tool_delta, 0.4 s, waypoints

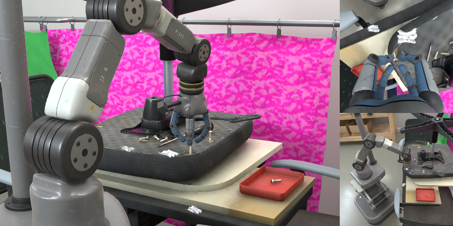R 42 371 1227, -3 99 16, 12 -16 98, 20, tips 0 -17 122, 17 0 122, 0 17 122, -17 0 122. Camera 533, -1 24 97, 100 2 0

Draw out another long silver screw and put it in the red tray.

R499497518500500500495t500503502i498500502m500498502r502500502
